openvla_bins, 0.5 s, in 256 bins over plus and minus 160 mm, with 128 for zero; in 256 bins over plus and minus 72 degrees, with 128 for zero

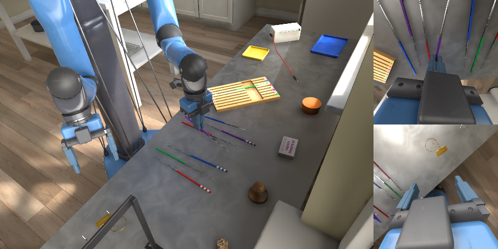R -245 98 737, 20 88 42, -93 31 -21, 94. L 39 1 909, 10 72 69, -79 48 -38, 4. Camera 683, -10 -72 -69

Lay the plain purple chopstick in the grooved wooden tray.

128 128 128 128 128 128 254 188 84 160 136 180 176 1
